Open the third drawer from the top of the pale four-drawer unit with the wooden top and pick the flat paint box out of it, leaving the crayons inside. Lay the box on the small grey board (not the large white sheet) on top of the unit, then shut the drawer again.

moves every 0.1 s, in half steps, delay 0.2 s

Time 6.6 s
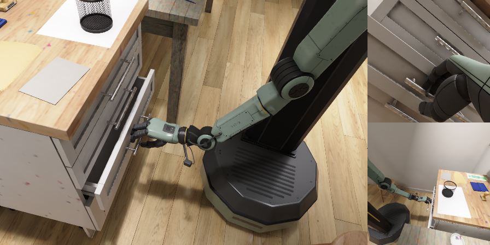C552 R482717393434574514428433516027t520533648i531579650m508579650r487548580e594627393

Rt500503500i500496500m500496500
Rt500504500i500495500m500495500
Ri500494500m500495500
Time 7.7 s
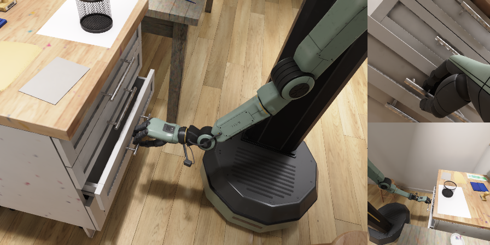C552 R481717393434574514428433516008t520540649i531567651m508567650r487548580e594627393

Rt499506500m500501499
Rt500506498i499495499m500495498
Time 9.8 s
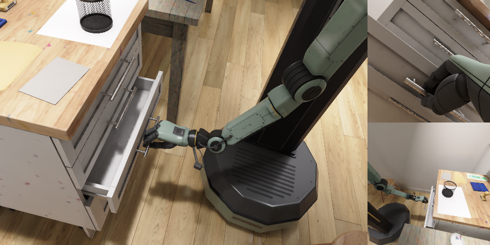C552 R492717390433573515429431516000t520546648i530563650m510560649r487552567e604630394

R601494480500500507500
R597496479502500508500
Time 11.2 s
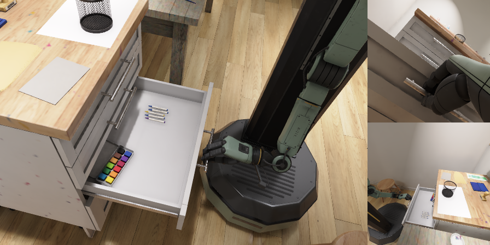C552 R546717378425564516438423515000t520546648i530563650m510560649r487552567e629631410

R543494491502500501500
R543494491
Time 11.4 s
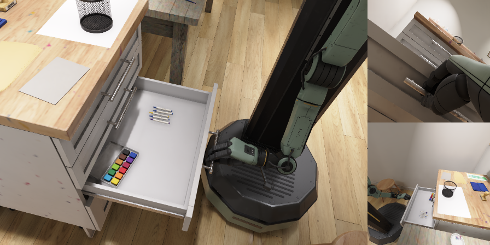C552 R551717377424563516439422514000t520547648i531562649m510560649r487552567e627631410

R545494492501500503500t502527489m497490494
R543494491
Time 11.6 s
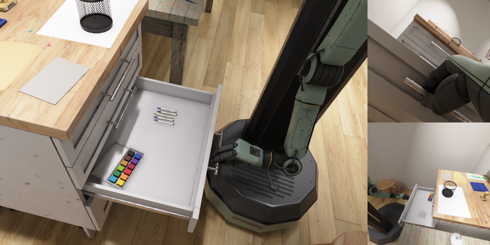C552 R556717376423562517439422514000t520547648i531562649m510559649r487552567e625631410

R537494492
R529494494502500501500
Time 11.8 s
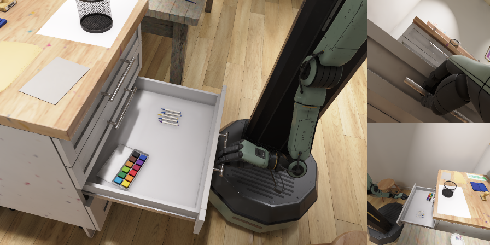C552 R560717375423561517440421514000t520547648i531562649m508559649r487552567e623631408

R515494498
hold
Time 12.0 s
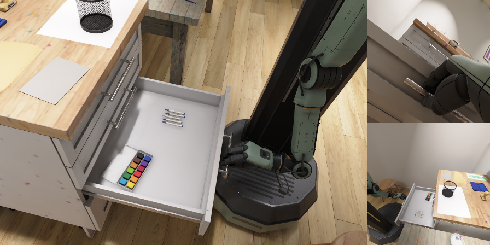C552 R564717374422561517441421513000t520546648i531562649m507559649r487552567e622631407

R502494501
hold
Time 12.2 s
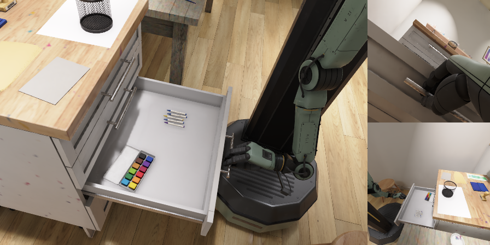C552 R565717374422560517441420513000t520546648i531561649m507558648r487552567e621631405

Rt502520493i498493497m500494496
R504494500t500506498i499498499m500498499
Rt500499500i500501500m500501500
R504492500
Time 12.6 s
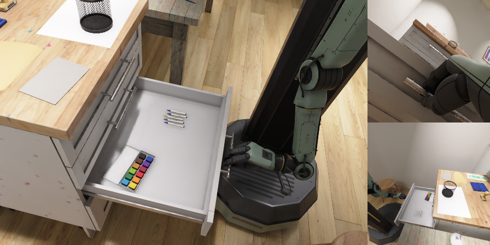C552 R565717374422560517441420513000t520546648i531561649m508559648r487552567e621631405

R506494501i500501500m500501500
R508494498t500502499i500501500m500501499
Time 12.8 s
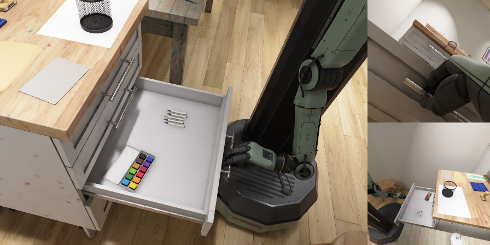C552 R565716374422560517441420513000t520543649i531562649m508560649r487552567e621631405

R513490498t499501499i500503500m499503499
R521484496t499497499i500509501m500511500r500498504
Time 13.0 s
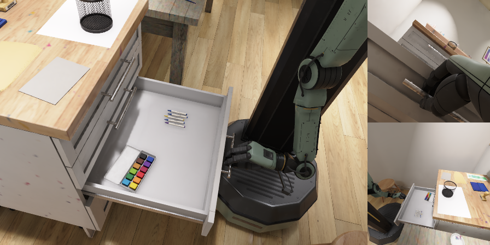C552 R566716374422560517441420513002t520541649i531563649m508561649r487552567e621631406

R524478491t499495498i500512500m500517500r500498506
R520472475500502496500t499492498i500514501m501516501r500499506
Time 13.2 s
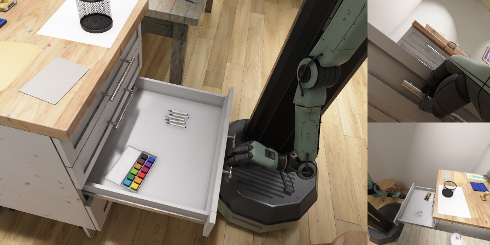C552 R568715374422560517441420513008t520537650i531564649m507563648r487552567e621631407

R512466458501506491500t500490498i500513500m501513501r500499507
R503460448499510490500t500488500i500513501m500511501r500499506
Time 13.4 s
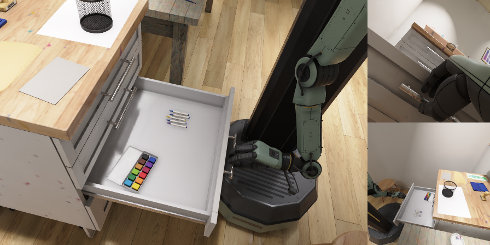C552 R570712373422561517441420513022t519532649i531572649m507574649r487550572e619631409

R494454445499512490500t501490500i500512500m500511500r500498505
R482446445500514488500t500491501i500512500m500511500r500499503
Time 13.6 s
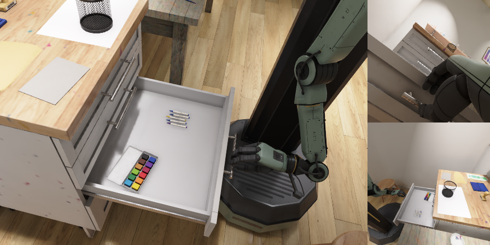C552 R571708367426564520438423515036t519526648i531581650m508582649r487550576e619631410

R470440449500516488500t500491501i500511500m500511500
R456438457498516487500t500490500i500511500m500511500
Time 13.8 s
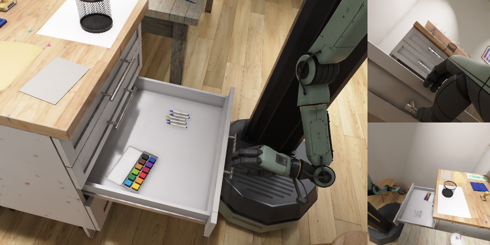C552 R570701360431568524434427519052t519519648i531590650m508590649r487548579e621631410

R444440466497514486500t500489500i500511500m500511500
R433442476495512485500i500508500m500509500
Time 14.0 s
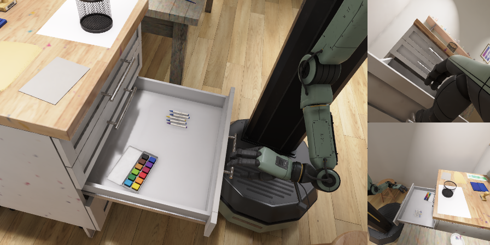C552 R567696356435571528433430523062t519514649i531596650m508596650r487548580e622631410

R426448483494510482500t500496500
R419460491493508481500t501500500
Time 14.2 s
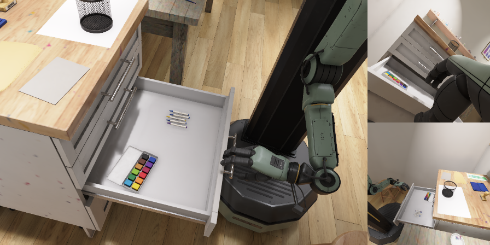C552 R560690353442576530430435528076t519508648i531603650m508602650r487548580e623631409

R413472496492506483500t500501500
R411490504490504485500
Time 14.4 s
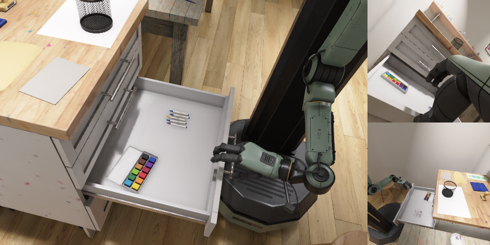C552 R552685351449581530426441532081t519506648i531605650m508606650r487548580e625631408

R410504509489502484500
R408518512489500484500
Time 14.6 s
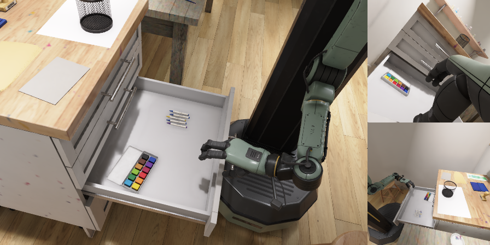C552 R542682352456585528423448536080t519506648i531605650m508606650r487548580e626631406

R407532514489498484500
R408544517489498484500
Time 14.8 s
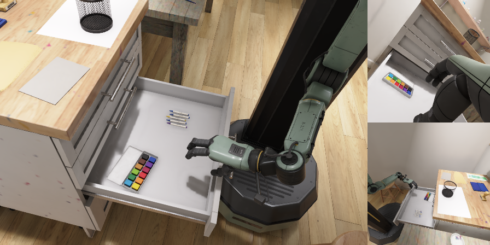C552 R533683353463589525419455539080t519506649i531605650m508606650r487548580e626631403

R409552519489498484500
R409558522487498483500
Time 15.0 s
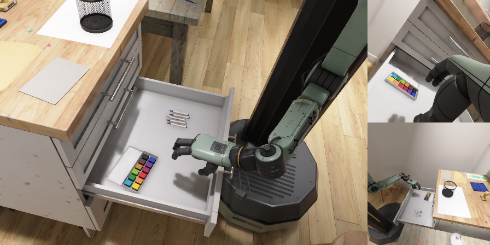C552 R523688355469593521416463540080t519506649i531605650m508606650r487548580e624632399

R412562521486496484500
R417562522488496486500
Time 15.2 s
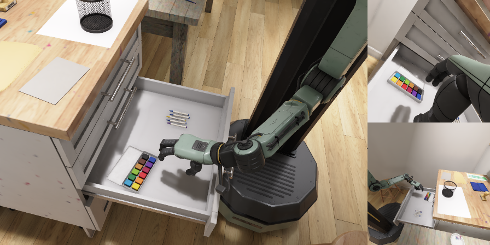C552 R513693357475595517414470541080t519506649i531605650m508606650r487548580e620631395

R421562522488498486500
R429558520488498486500
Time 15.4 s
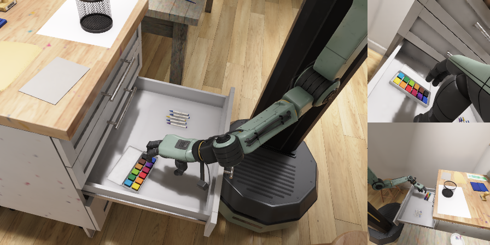C552 R503700359481598512412478541080t519506649i531605650m508606650r487548580e614631391

R439550516489498487500
R451536512493498489500
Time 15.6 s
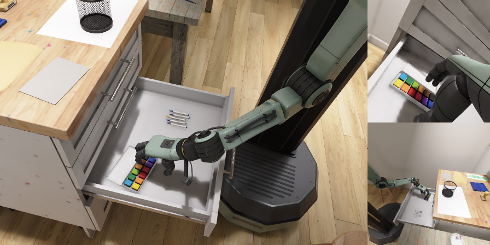C552 R495707362487599507410485541080t519506649i531605650m508606650r487548580e606630388

R464522509494500491500
R481512505496500495500
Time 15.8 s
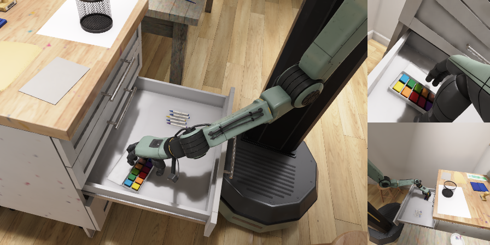C552 R489712363492600504409491541080t519506649i531605650m508606650r487548580e598628386

hold
hold
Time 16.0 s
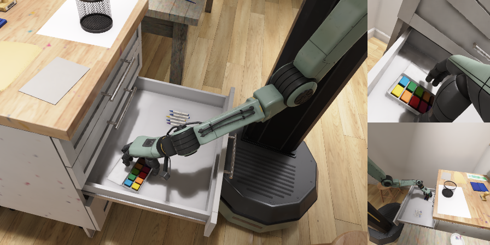C552 R485714364496600502409495541080t519506649i531605650m508606650r487548580e592626385

hold
hold
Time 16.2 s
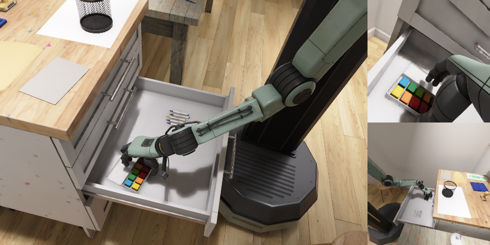C552 R485714364496600502409496541080t519506649i531605650m508606650r487548580e591626385

R500502500
R501504498
R501504498
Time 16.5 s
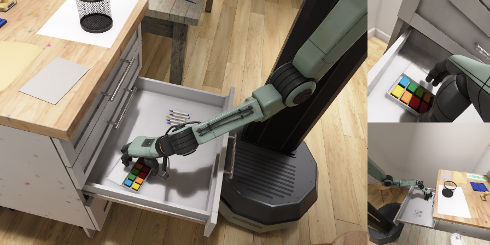C552 R485714364496600502409495541080t519506649i531605650m508606650r487548580e591626385

hold
hold
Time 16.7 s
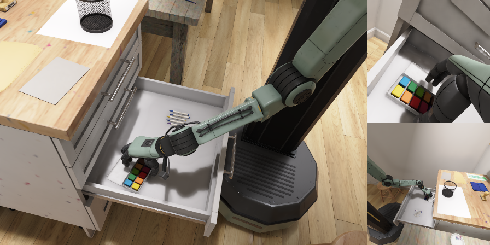C552 R485715364496600501409495541080t519506649i531605650m508606650r487548580e591626385

hold
R502502501
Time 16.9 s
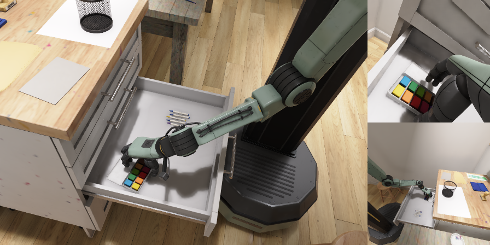C552 R485715364496600502409495541080t519506649i531605650m508606650r487548580e591626385

R500506500501502498500
R499510502501504498500
R497510501
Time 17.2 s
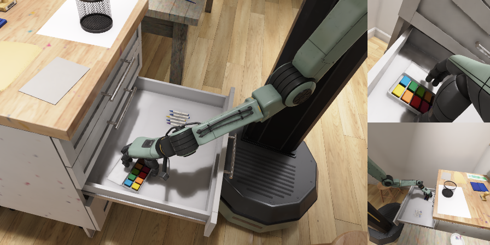C552 R486715364496600502409495541080t519506649i531605650m508606650r487548580e591626385

R498510499
R500510500
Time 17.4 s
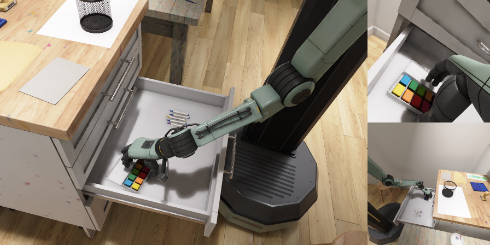C552 R485716364496600502410496542080t519506649i531605650m508606650r487548580e589625384

R500510500
R499510502
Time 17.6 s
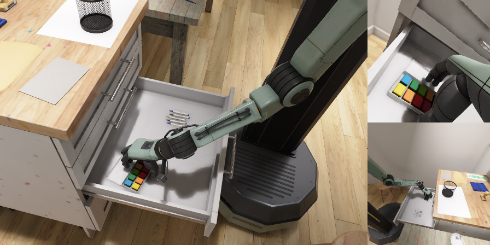C552 R485718364496600502410496542080t519506649i531605650m508606650r487548580e588624384

R497510501
R500512500
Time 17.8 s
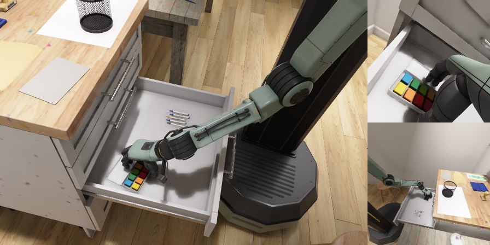C552 R485719364496600502410496542080t519506649i531605650m508606650r487548580e588624383

R503512499
R500500500i500501500
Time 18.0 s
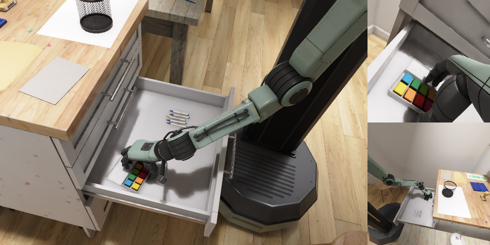C552 R485719364496600502410495542080t519506648i531605650m508606649r487548580e587624383

Rt501500500m501500501
hold
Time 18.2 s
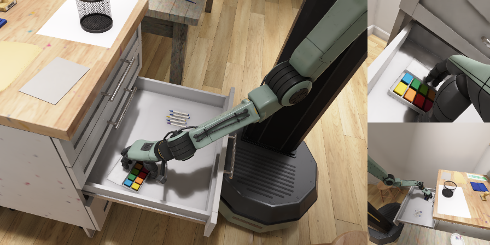C552 R485719364496600502410496542080t519506648i531605650m508606649r487548580e587624383

hold
R503502499
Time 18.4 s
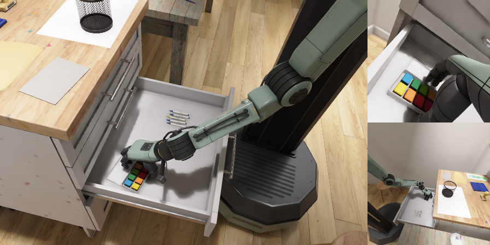C552 R485719364496600502410496543080t519506648i531606650m508606649r487548580e587624383

hold
hold
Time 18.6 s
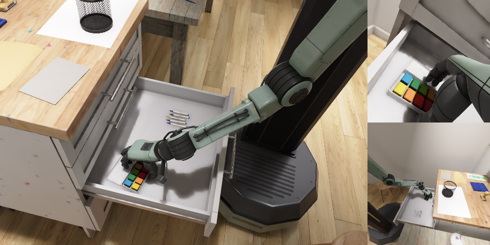C552 R485719364496600502410495542081t519506648i531606650m509606650r487548580e587624383

R503500499
hold
R500500500498500499500m499500500
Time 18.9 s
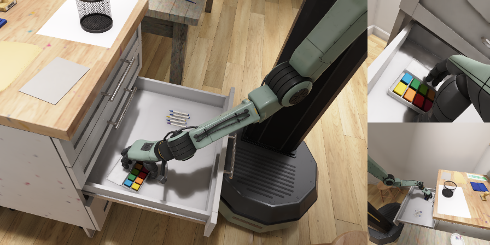C552 R485719364496600502410495542081t519506648i531606650m509606650r487548580e587624383

hold
hold
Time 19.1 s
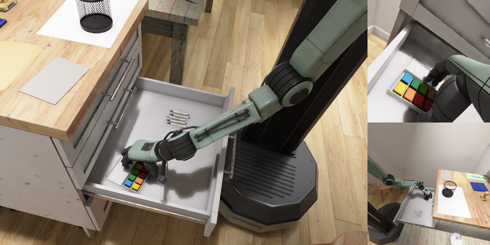C552 R485719364496600502410495542081t519506648i531606650m509606650r487548580e587624383

Rt500503500i500498500m500498500
Rt500506500i500495500m500495500
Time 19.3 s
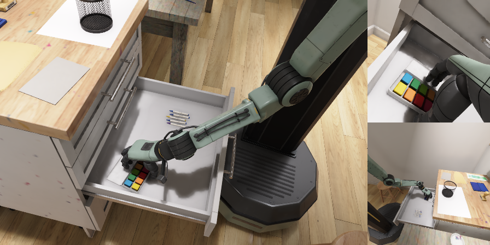C552 R485719364496600502410496542081t519506648i531606650m508606650r487548580e587624383

hold
Rt500505500i500495500m500495500
Rt500505500i500495500m500495500
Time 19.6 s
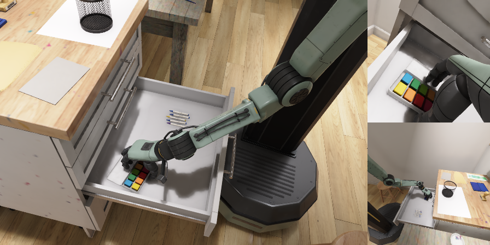C552 R485719364496600502410496542074t520510648i531603650m508604650r487548580e587624383

Rt500500501i500495500m500495500
Rt500499500i500495500m500495500
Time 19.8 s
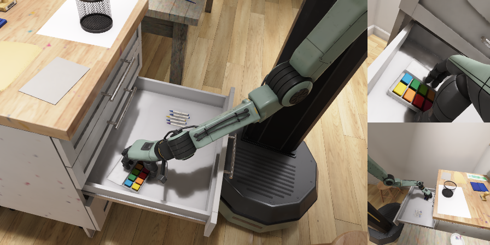C552 R485719364496600502410496542071t520512648i531601650m508602650r487548580e587624383

Ri500495500m500495500
Ri500495500m500495500
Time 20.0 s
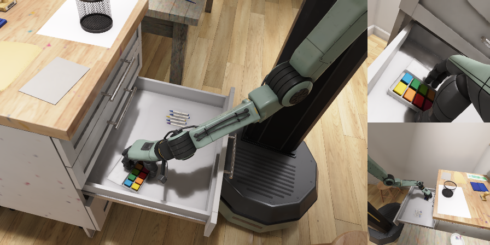C552 R485719364496600502410496542066t520513649i531598650m508599650r487548580e587624383

Ri500495500m500495500
Ri499500500m500495500
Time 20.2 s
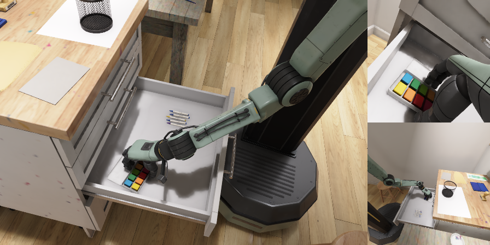C552 R485719364496600502410496542065t520511649i531595650m508596650r487548580e587624383

Ri500501500m500495500
Rm500495500
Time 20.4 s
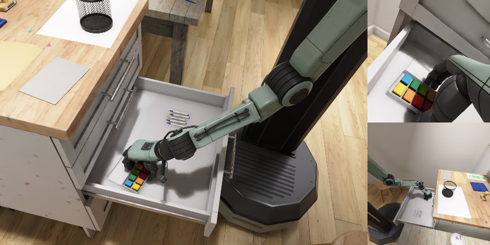C552 R485719364496600502410496542064t519510648i531593650m508593650r487548580e587624383

Rt500508500i500496499m500498499
Rt501518499i499491499m500495498r500500497
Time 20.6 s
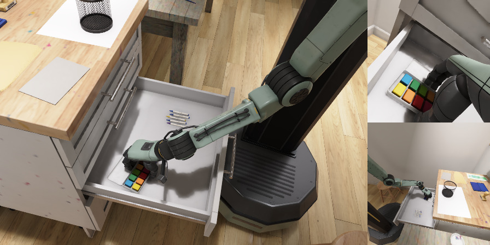C552 R485719364496600502410496542063t520510648i531593650m508591650r487548580e587624383

Rt501526497i499488498m500491497r500500496
Rt501525497m500490497
Rt501525497i499487498m500488497r500500497
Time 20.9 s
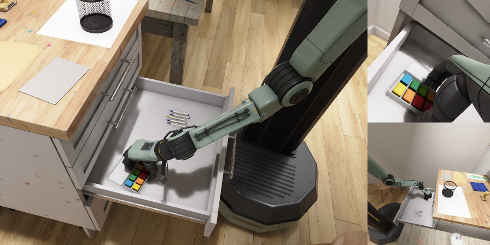C552 R485719364496600502410496542061t520512649i531591650m508591649r487548579e587624383

Rm500489498r500500497
Rr500500497
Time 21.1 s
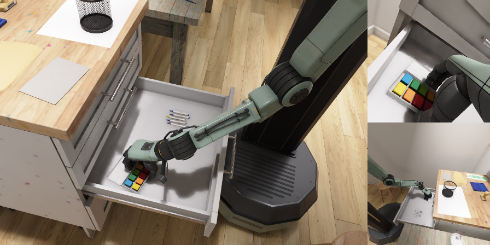C552 R485719364496600502410496542058t520513648i531591650m508590649r487548576e588624383

Rt501525497r500500497
Rr500501497
